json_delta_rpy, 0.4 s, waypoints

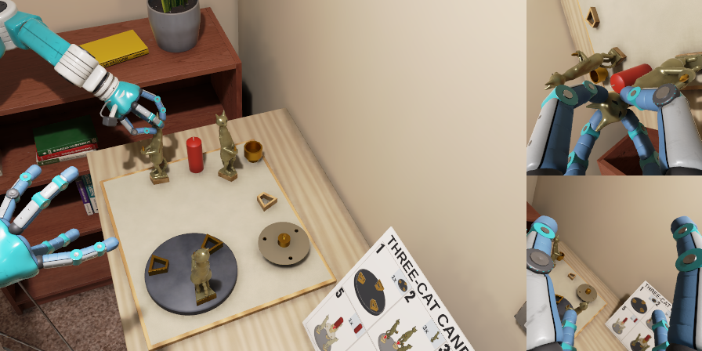R 404 -171 483, 74 67 -7, 63 -73 -25, 126, tips 0 -73 123, 72 0 123, 0 72 123, -72 0 123. L 503 304 189, 69 -18 -70, -65 -59 -48, 21, tips 0 17 121, 17 0 121, 0 -17 121, -17 0 121. Base. Camera 555 -640 1024, 14 66 -74, 98 -18 2

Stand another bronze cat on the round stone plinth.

{"right": {"position": {"x": -0.3, "y": -0.2, "z": 0.0}}, "left": {"position": {"x": 0.2, "y": -2.7, "z": 23.0}, "rotation": {"roll": -0.1, "pitch": 0.0, "yaw": 0.0}, "grip": 0.04, "thumb": {"thumb_x": 0.0, "thumb_y": -9.5, "thumb_z": -4.7}, "index": {"index_x": -14.0, "index_y": 0.0, "index_z": -7.0}, "middle": {"middle_x": 0.0, "middle_y": 14.0, "middle_z": -7.3}, "ring": {"ring_x": 16.8, "ring_y": 0.0, "ring_z": -9.4}}}
